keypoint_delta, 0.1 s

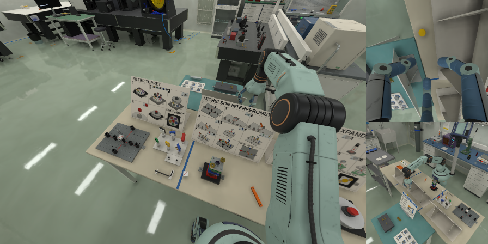R 375 486 537, 0 100 1, -88 1 -48, 48, tips 0 -32 146, 28 16 146, -28 16 147. Base. Camera 699, 0 78 63, 100 0 0

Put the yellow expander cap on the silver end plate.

R518535498500499500500499501t500500500i500500500m499500500 B500500500
